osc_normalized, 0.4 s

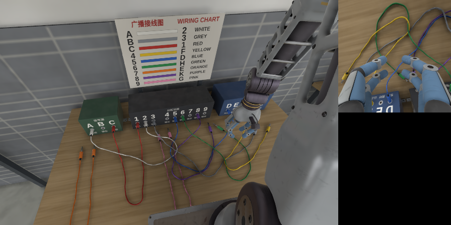R 585 -176 103, -5 2 -100, 17 99 1, 32, tips 18 -24 147, 18 24 146, -18 24 146, -18 -24 147. Base. Head -10 47. Camera 251 176 637, 67 -12 -73, -17 -99 0

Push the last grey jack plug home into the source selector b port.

[-0.029, -0.238, -0.002, -0.001, -0.002, -0.018, 0.50, 0.000, 0.000, 0.000, 0.000, 0.000, 0.000, 0.000, 0.000, 0.000, 0.000, 0.000, 0.000, 0.000, 0.000, 0.000, 0.000, 0.000]
